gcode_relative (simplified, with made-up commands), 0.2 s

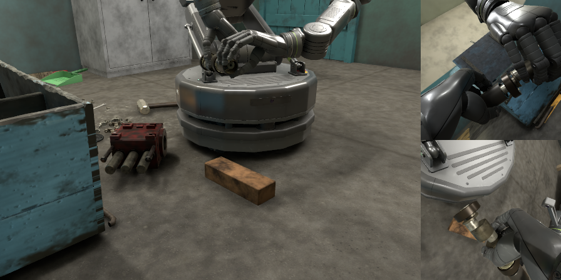R 320 -193 340, 30 -28 -91, -21 92 -35, 24, tips 15 26 124, 20 65 125, 5 64 126, -13 64 121, -28 61 109. L 436 -192 356, 6 -75 -66, 9 66 -75, 31, tips 16 -27 124, 21 -73 125, 4 -73 125, -12 -68 122, -28 -70 109. Camera 1247 -430 514, -90 21 -38, 24 97 -2

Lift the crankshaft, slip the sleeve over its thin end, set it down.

T1 G91 G1 X0.0 Y0.0 Z0.0 A0.0 B0.0 C0.0 S9.0
T2 G91 G1 X-7.9 Y-1.1 Z-1.6 A0.0 B0.0 C0.0 S15.5
